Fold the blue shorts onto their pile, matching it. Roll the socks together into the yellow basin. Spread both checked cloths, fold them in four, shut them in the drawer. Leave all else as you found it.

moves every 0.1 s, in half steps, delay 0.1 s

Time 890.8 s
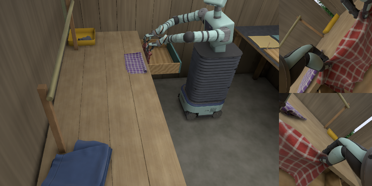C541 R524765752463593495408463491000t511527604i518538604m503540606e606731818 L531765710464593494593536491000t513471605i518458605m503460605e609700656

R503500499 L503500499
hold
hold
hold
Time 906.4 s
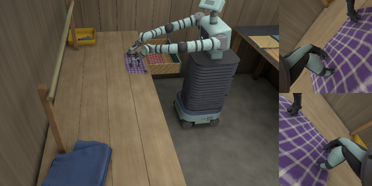C541 R494769691500600500402500480043t513512604i518568605m503568605e577720739 L500769650499600500600501505043t513488604i518433605m503432605e592709629

L502508501t500501501m500500501
Li500500501
Rm500500501
Rt499498500 Lt500501500
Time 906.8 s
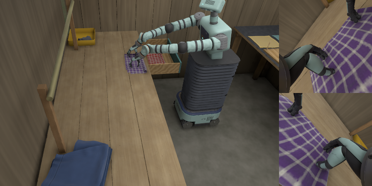C541 R494769691500600500402500480043t513512604i518568605m503568605e577720739 L500769650499600500600501505043t513488605i518433606m503433605e592709629

Ri500499501 Lt500502500i500499500
Rt499497500 L504508500
R505506503 L509508500
R512506502i501499500 L514508503i500499500m501499501
R516506504m500499500 L519508503
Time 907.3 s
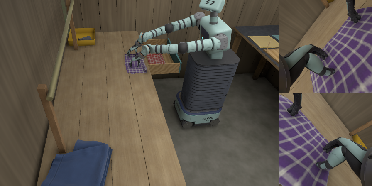C541 R495769691500600500402500480044t512512604i518568606m503568605e577721741 L501769651499600500600501505043t513488605i518432606m503432605e592708627

R518506505 L519508503t500503500
R518506505 L520508502e501488482
R517506502t500497500i500499499 L519508503e501488487
R517506502 L520508502t500504500
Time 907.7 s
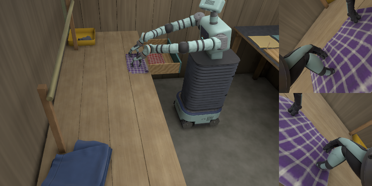C541 R498769692499600500402499480044t512511604i518568606m504568605e577723746 L504769651499600500600501504044t513488605i518432606m504431606e593705622

R516506504 L518508501m499501500
Rt501498501 L513508501
R506506501 Lt500504500
Li500501499m500501500
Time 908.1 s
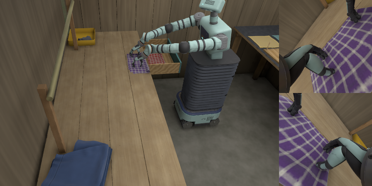C541 R500769692499600500402499480044t512511605i518567605m503567605e578724748 L506769651499600500600501504044t513489605i518432606m503432605e593703620

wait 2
R502506501i500500501 Lm500501501
R504506502
R510506503 L511508501i500500501
R517506502i499501500 L519508503
